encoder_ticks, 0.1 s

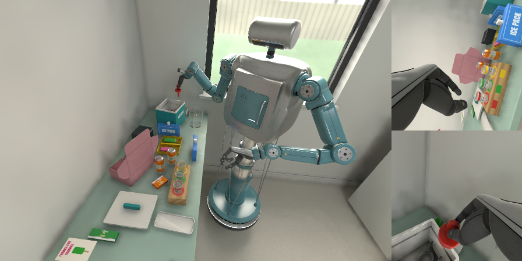R joints -15 19 65 135 0 -107 72, 146 -630 307, 35 -20 -92, -50 -87 0, 0, tips 15 35 124, 16 55 125, 7 45 62. L joints 1 46 -39 123 6 -17 -4, 399 117 209, 68 -17 -71, -29 83 -48, 6, tips 15 -32 124, 16 -62 125, 6 -44 74. Torso joints 455. Base. Camera 928 489 837, -54 -62 -57, -77 64 4
1873,2261,2788,3582,2048,829,2868,0,15,35,124,16,55,125,7,45,62,2063,2574,1602,3447,2118,1852,2003,6,15,-32,124,16,-62,125,6,-44,74,455,0,0,2048

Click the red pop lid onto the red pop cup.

1898,2272,2697,3608,2045,819,2866,0,18,61,112,22,29,112,7,45,62,2063,2574,1601,3446,2118,1853,2002,7,15,-31,125,16,-62,125,6,-43,74,456,0,0,2048
